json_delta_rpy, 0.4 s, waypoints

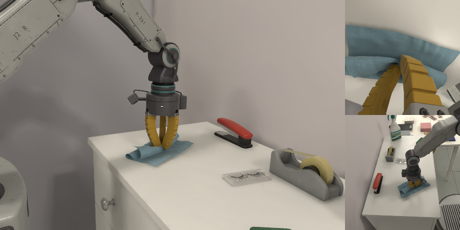R 522 42 15, -1 0 -100, -61 -79 1, 2. Camera 83 -601 303, 57 78 -25, 81 -59 3

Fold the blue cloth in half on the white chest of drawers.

{"arm": {"rotation": {"roll": -0.1, "pitch": -0.6, "yaw": 0.1}, "grip": 0.22}}
